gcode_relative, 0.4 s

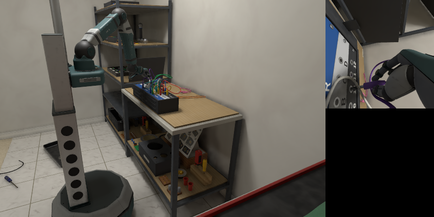R 575 278 950, 66 -4 -75, 47 80 38, 0, tips 10 37 123, 22 56 125, 6 45 63. Base. Camera -73 -1338 1339, 40 85 -35, 91 -42 0

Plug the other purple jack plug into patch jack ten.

G91 G1 X-0.1 Y-0.2 Z-6.9
